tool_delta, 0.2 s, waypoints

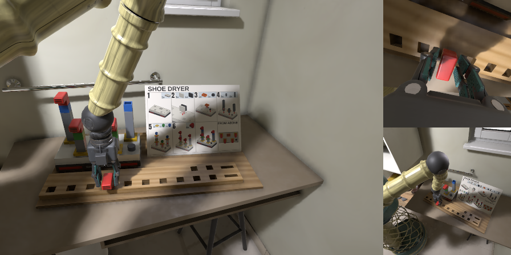R -248 560 590, 0 100 1, 98 0 18, 45. Camera 633, 3 51 86, 100 -6 0

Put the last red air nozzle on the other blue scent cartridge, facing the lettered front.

R500500505500500499500
